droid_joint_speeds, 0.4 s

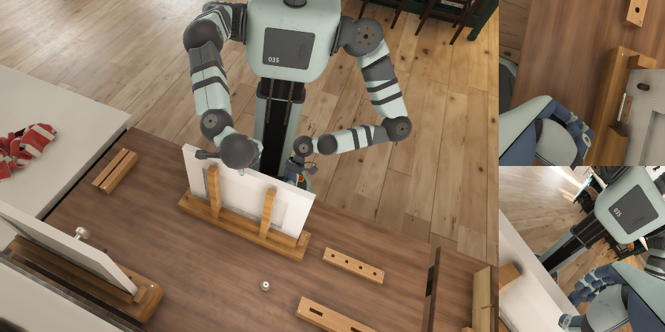R joints 117 -2 27 52 -25 -102 -122, 504 -61 338, 0 -1 -100, -98 18 0, 37, tips 12 15 104, 18 64 106, 4 64 105, -10 64 102. L joints 37 39 98 115 12 61 58, 443 44 75, 79 -56 -25, 7 -32 95, 0, tips 18 -37 67, 14 -41 105, 5 -37 62, -8 -33 56. Torso joints 816. Base. Camera 982 3 1007, -58 -6 -81, -16 99 4

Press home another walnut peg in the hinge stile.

[0.00, 0.00, 0.00, 0.00, 0.00, 0.00, 0.00, 0.54, 0.000, 0.000, 0.000, 0.000, 0.000, 0.000, 0.000, 0.000, 0.000, 0.000, 0.000, 0.000, -0.10, -0.43, 0.40, -0.17, 0.88, -0.19, 0.71, 1.00, 0.000, 0.000, 0.000, 0.000, 0.000, 0.000, 0.000, 0.000, 0.000, 0.000, 0.000, 0.000, 0.000, 0.000, 0.000, 0.000]
